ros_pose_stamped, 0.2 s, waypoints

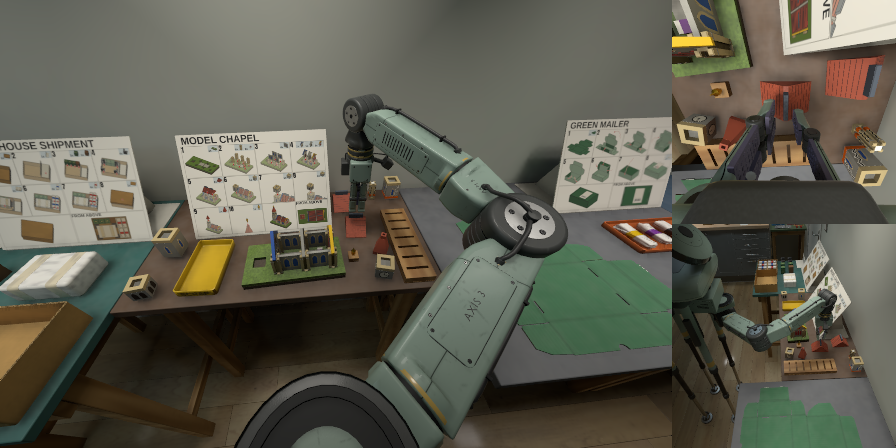R 756 -114 946, 0 0 -100, 100 -7 0, 22. Base. Head -5 43. Camera 239 -7 1346, 73 -7 -68, -9 -100 0
pose: {position: {x: 0.7558, y: -0.1135, z: 0.9462}, orientation: {x: -0.732, y: -0.681, z: 0.002, w: 0.001}}
gripper: {position: 0.0223}
base: {forward: 0.0000, left: 0.0000, turn_left: 0.000}
head: {pan: -0.089, tilt: 0.746}

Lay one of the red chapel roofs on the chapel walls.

pose: {position: {x: 0.7577, y: -0.1145, z: 0.9363}, orientation: {x: -0.732, y: -0.682, z: 0.002, w: -0.002}}
base: {forward: 0.0003, left: 0.0001, turn_left: 0.000}
